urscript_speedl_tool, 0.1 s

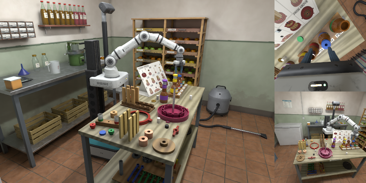R 417 454 1740, 0 100 0, 92 0 38, 52. Base. Camera 647, 0 35 93, 100 0 0

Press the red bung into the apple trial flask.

speedl(in_tool([-0.076, -0.204, -0.091, 0.03, 0.01, 0.18]), a=5)
rq_move(134)
set_base([0.000, 0.000, 0.00])
